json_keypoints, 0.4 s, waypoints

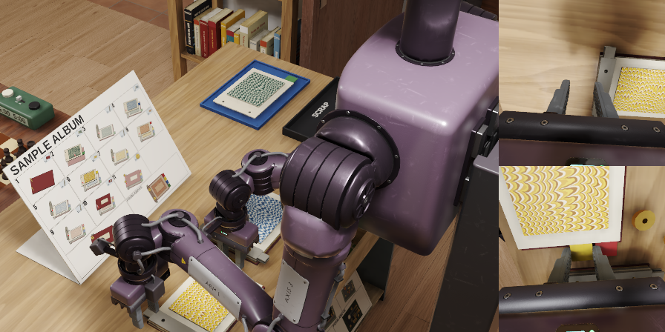R 397 -1 23, 0 0 -100, 100 1 0, 31. L 416 254 97, 0 0 -100, 0 -100 0, 35. Base. Camera -230 843 1204, 43 -62 -65, -83 -56 0
{"right": {"points": [397.9, -1.5, 143.1, 371.9, -1.2, 23.2, 423.0, -0.9, 23.0]}, "left": {"points": [416.7, 254.1, 216.7, 416.5, 226.8, 96.7, 416.4, 281.5, 96.7]}, "base": [0.0, 0.0, 0.000]}

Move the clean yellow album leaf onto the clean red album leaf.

{"right": {"points": [397.5, -0.4, 142.6, 365.0, -1.0, 22.6, 430.1, -0.7, 22.6]}, "left": {"points": [417.1, 254.0, 216.6, 416.8, 226.9, 96.6, 416.7, 281.5, 96.7]}, "base": [0.0, -0.1, 0.000]}
